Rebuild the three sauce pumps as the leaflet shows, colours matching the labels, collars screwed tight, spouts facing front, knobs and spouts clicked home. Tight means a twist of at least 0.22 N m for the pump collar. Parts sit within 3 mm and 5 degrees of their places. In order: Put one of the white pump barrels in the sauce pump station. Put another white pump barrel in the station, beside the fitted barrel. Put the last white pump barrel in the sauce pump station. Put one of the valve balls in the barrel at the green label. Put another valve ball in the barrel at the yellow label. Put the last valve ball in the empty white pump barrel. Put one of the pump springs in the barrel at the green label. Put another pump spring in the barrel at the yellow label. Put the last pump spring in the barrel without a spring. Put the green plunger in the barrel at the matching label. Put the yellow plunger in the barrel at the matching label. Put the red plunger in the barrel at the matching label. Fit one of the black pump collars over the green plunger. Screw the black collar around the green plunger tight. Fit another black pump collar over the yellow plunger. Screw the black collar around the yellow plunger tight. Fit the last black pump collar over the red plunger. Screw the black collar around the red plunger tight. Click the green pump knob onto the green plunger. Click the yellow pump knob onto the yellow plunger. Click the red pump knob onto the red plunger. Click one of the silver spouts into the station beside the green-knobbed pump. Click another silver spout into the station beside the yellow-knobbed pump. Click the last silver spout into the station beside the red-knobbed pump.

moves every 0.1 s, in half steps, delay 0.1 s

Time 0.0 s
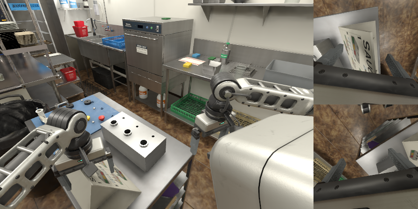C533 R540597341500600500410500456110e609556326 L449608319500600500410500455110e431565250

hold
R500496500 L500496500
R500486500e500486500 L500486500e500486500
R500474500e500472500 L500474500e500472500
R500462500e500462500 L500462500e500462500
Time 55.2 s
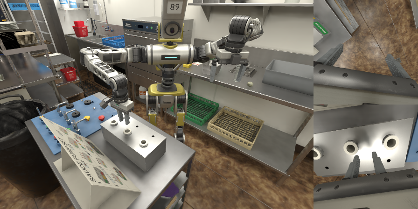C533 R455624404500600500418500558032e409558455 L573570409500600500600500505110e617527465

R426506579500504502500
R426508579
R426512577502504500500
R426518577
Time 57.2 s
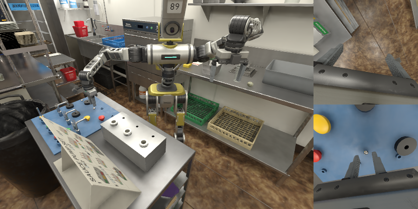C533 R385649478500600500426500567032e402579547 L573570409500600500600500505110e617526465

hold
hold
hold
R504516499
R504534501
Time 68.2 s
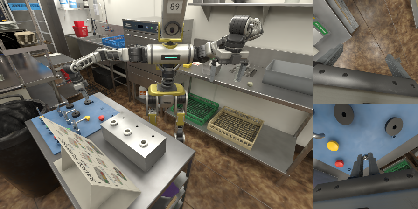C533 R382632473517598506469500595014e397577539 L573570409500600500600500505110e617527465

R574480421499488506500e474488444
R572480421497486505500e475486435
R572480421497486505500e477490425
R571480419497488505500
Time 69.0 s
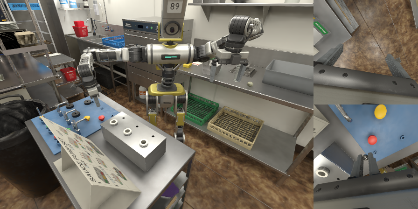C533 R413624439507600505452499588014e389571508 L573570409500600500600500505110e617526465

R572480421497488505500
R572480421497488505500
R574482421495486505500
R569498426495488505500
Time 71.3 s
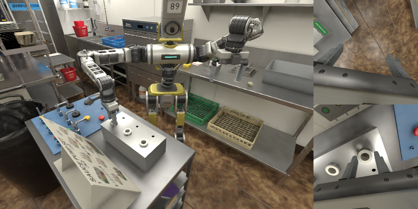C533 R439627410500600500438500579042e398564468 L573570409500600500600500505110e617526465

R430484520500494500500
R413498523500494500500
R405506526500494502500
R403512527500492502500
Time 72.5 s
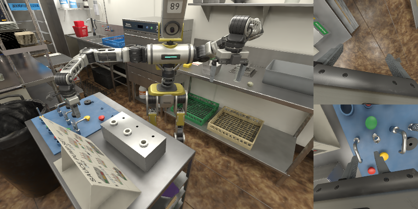C533 R383631425500600500427500568042e389568496 L573570409500600500600500505110e617526465

R455554512500496502500
R479552506
R494540501
R500528500
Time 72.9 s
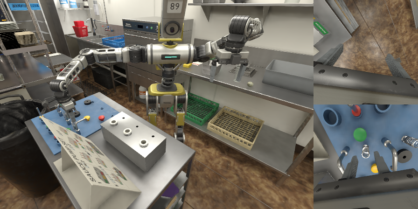C533 R374641428500600501426500567042e389569496 L573570409500600500600500505110e617526465

R500522500
R500514500
hold
hold
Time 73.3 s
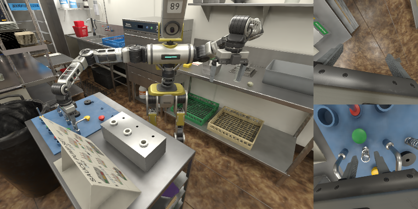C533 R374645428500600500426499567042e389569495 L573570409500600500600500505110e617526465

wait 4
R502500500
hold
hold
hold
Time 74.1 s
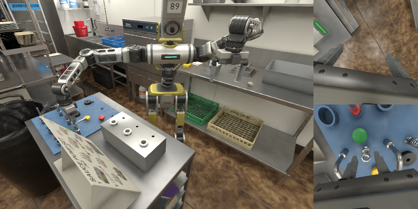C533 R374645428500600500426500567042e389569495 L573570409500600500600500505110e617526465

R500500500500500500460
R500500500500500500460
R500500500500500500478
hold
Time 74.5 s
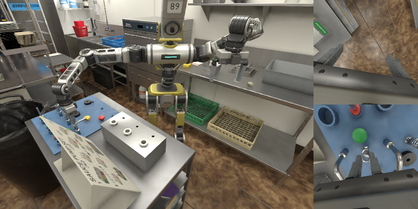C533 R374645428500600500426500567021e389569495 L573570409500600500600500505110e617526465

R500488500
R500466500
R504438497
R511416496
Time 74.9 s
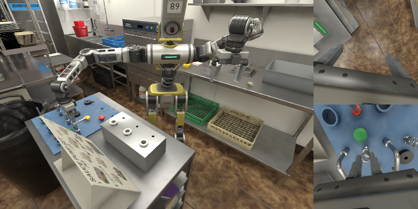C533 R374640427500600500426500567021e389569496 L573570409500600500600500505110e617526465

R530408487
R551412475500500502500
R571432466498500502500
R588456457
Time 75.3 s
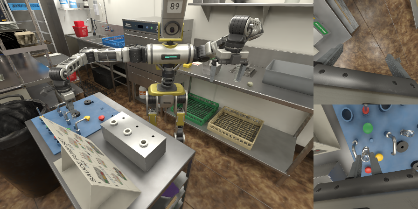C533 R382622424499600500426499567021e389568497 L573570409500600500600500505110e617526465

R596476453498500500500
R601488450496500503500
R601494452
R601494452496500501500e520490438
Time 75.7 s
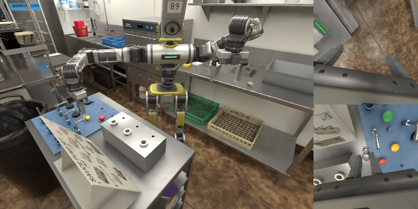C533 R403617414497600498426499567021e391567487 L573570409500600500600500505110e617526465

R601494450496500501500e524484437
R601494450e529490430
R601494452498500502500e535494429
R601496452496500503500e541492428
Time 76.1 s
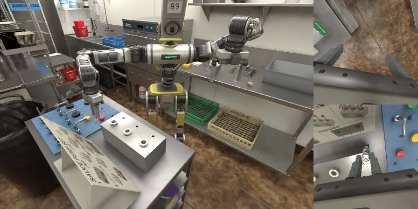C533 R425615403496600496426500567021e396564473 L573570409500600500600500505110e617526465

R601494450
R599494451496500501500
R599494453496500503500
R601494452
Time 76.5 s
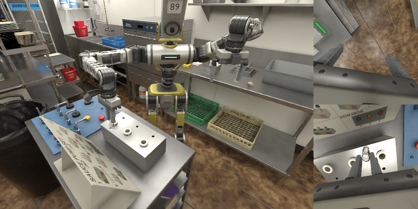C533 R446614393494600493426500567021e406563457 L573570409500600500600500505110e617527465

R601494450496498503500
R601494450
R598494453496500501500
R594498456496500501500
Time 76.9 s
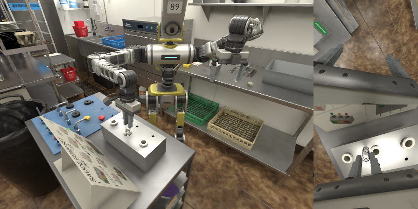C533 R468613383492599492426500567021e422562443 L573570409500600500600500505110e617527465

R579504462496500503500
R556512472
R532514484498500500500
R511508494
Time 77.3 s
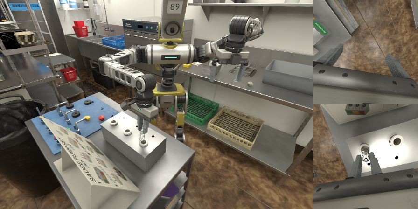C533 R483614375491599490426500567021e439562435 L573570409500600500600500505110e617527465

R502502500
hold
R500500500
R500502500
R500508500
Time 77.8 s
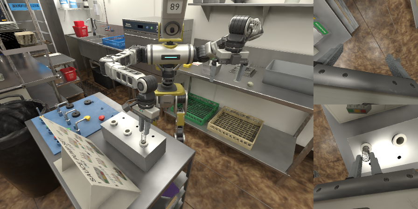C533 R484615375491599490426500567021e440562434 L573570409500600500600500505110e617527465

R500510500500500498500
R500506502501500496500
R498504500509500492500
R495508495516500485500
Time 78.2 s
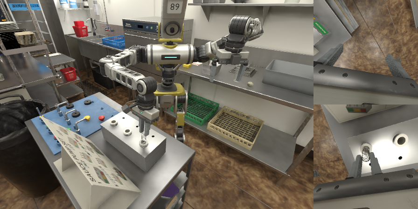C533 R484616375492599490426501567021e439563434 L573570409500600500600500505110e617527465

R492508491516500485500
R495504495
hold
hold
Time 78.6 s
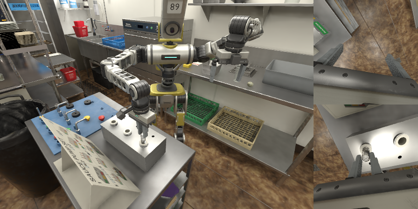C533 R483618374501600499426501567021e441565434 L573570409500600500600500505110e617527465

R500522500
R498544498
R498552498
R500544500
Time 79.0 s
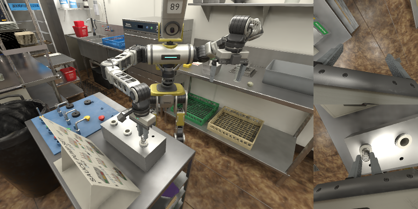C533 R483622374500600499426501567021e441567434 L573570409500600500600500505110e617527465

R502528502
hold
hold
hold
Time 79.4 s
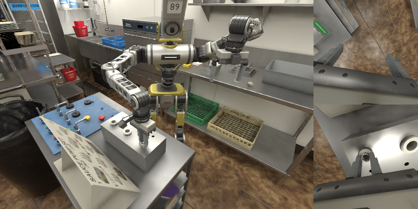C533 R483629374500600499426501567021e441570434 L573570409500600500600500505110e617527465

R500498498500500500521
hold
R500500500
hold
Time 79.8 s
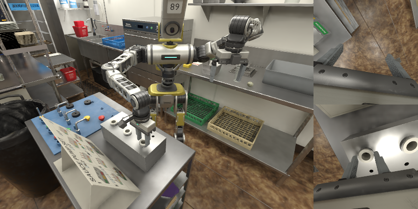C533 R483628374500600499426501567042e441570434 L573570409500600500600500505110e617527465

R493492505
R482474511
R459466523
R433476538
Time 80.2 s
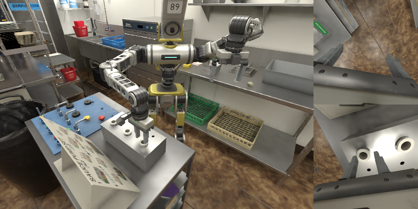C533 R480625376500600499426501567042e439569434 L573570409500600500600500505110e617527465

R415490547e414488543
R409500552502500500500
R407504552
R407506552
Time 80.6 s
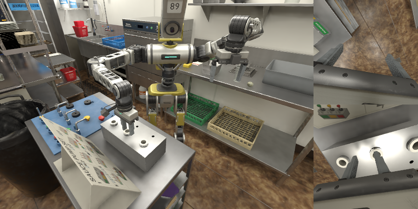C533 R462623386500600499426501567042e421567443 L573570409500600500600500505110e617526465

R407506552
R408506554
R408504554
R407504552
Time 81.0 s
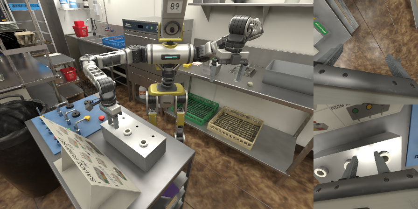C533 R442624397501600499426501567042e406567457 L573570409500600500600500505110e617526465

R407506552
R407506552
R407506552
R407506552
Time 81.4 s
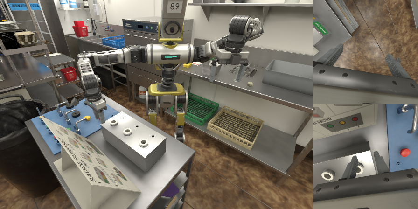C533 R422625408501600499426501567042e395568474 L573570409500600500600500505110e617526465

R409508552
R409508552
R407506552500500502500
R407506552
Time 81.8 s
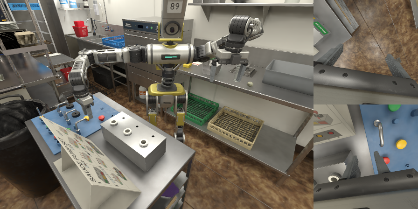C533 R403627420501600499426501567042e390568489 L573570409500600500600500505110e617526465

R407506552
R407506552
R407506552
R407508552
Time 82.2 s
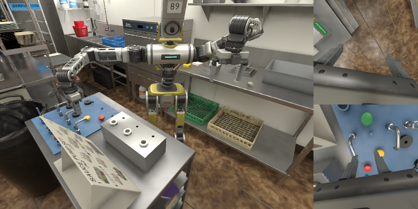C533 R383628431500600499426501567042e389567502 L573570409500600500600500505110e617526465

R407508552e501506532 Le500500500
R408508554
R409512552
R411522552502500502500
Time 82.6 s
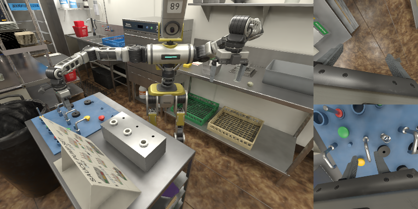C533 R363630442500600499426501567042e389568509 L573570409500600500600500505110e617526465

R428536541
R456554526
R480554512
R492542503
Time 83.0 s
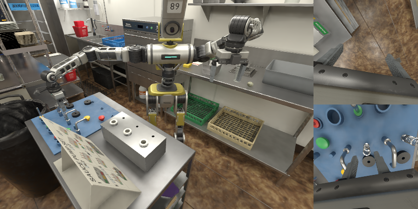C533 R350639450500600500426500567042e389568509 L573570409500600500600500505110e617526465

R498528500
R500520500
R500512500
hold
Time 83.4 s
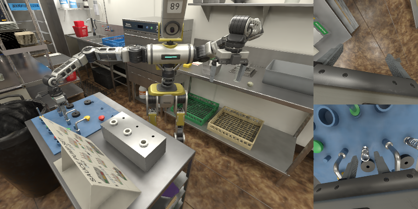C533 R349645450500600500426500567042e389568507 L573570409500600500600500505110e617526465

R502502500
hold
R500500500
R498500500500500500460
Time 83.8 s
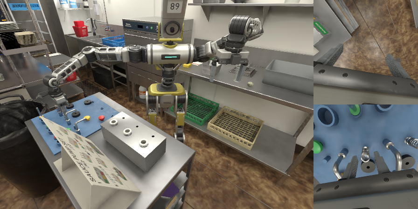C533 R350645450500600500426500567042e389568507 L573570409500600500600500505110e617526465

R500500500500500500460
R500500500500500500462
hold
R500488500
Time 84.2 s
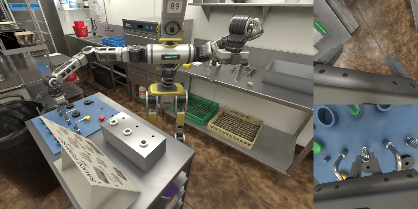C533 R349645450500600500426500567021e389568506 L573570409500600500600500505110e617526465

R500468500
R504442497
R509420494
R524410488
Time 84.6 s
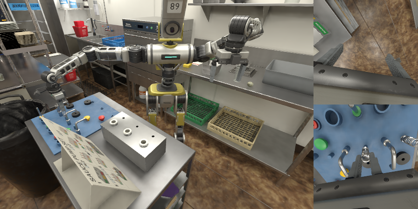C533 R350636449500600500426500567021e389568509 L573570409500600500600500505110e617526465

R543412479500500500500e498502514
R564430469498500502500e499504506
R580452460e498502498
R592474454498500502500e498500488
